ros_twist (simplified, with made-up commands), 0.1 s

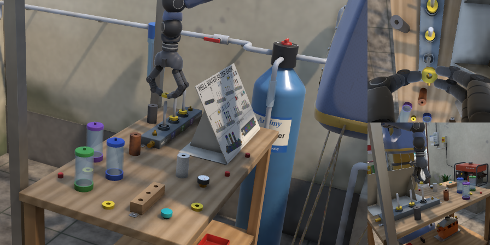R 797 -349 173, 0 1 -100, -100 -1 -1, 26, tips 0 -26 159, 15 23 160, -15 22 160. Base. Camera -20 1427 798, 36 -87 -35, -91 -41 8

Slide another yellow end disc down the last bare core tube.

twist: {linear: {x: 0.001, y: -0.007, z: -0.040}, angular: {x: 0.00, y: 0.00, z: 0.00}}
gripper: {position: 0.011}
thumb: {thumb_x: 0.000, thumb_y: 0.000, thumb_z: 0.000}
index: {index_x: 0.000, index_y: 0.000, index_z: 0.000}
middle: {middle_x: 0.000, middle_y: 0.000, middle_z: 0.000}
cmd_vel: {linear: {x: 0.000, y: 0.000}, angular: {z: 0.00}}
